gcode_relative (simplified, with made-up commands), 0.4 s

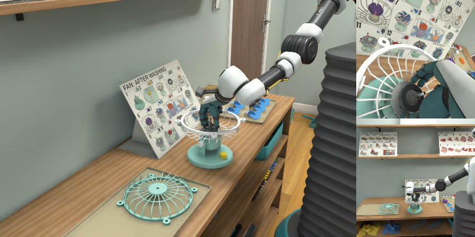R 573 -280 127, 0 0 -100, -23 -97 1, 57, tips 15 10 125, 24 82 125, 6 83 125, -9 41 62, -22 40 55. Base. Camera 1295 485 627, -55 -73 -41, -79 61 -2

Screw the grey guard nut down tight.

G91 G1 X0.2 Y0.1 Z-0.2 A0.2 B0.1 C25.5 S56.3
M100 (ring) -0.5 -0.1 2.3
M100 (little) 0.2 -0.9 3.7
